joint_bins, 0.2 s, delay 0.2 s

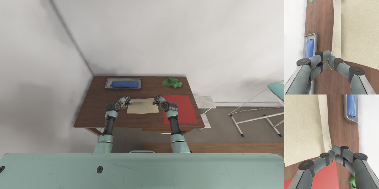R joints 0 -8 87 13 -45 -14, 571 -114 902, 67 25 -70, 72 0 69, 0, tips 0 -1 144, 12 9 147, -12 13 146. L joints -1 -7 88 17 -47 -17, 565 135 901, 65 -31 -69, -73 -1 -68, 0, tips 0 1 145, 12 -9 148, -12 -8 145. Torso joints 877. Base. Head 0 55. Camera 125 25 1630, 57 -1 -82, 0 -100 2

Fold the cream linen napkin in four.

124 128 126 129 135 127 0 128 128 128 128 128 128 128 128 128 124 128 127 131 133 125 0 128 128 128 128 128 128 128 128 128 128 128 128 128 128 128
